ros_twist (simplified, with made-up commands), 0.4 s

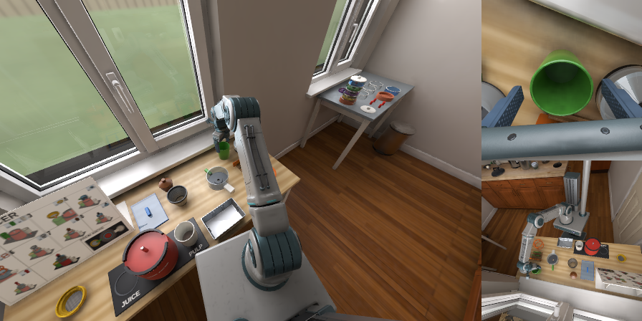R 699 -58 102, 1 -1 -100, 65 -76 1, 101. Base. Camera -4 120 775, 61 -26 -75, -39 -92 0

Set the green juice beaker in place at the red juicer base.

twist: {linear: {x: -0.002, y: 0.000, z: -0.029}, angular: {x: 0.00, y: 0.00, z: 0.00}}
gripper: {position: 0.101}
cmd_vel: {linear: {x: 0.000, y: 0.000}, angular: {z: 0.000}}
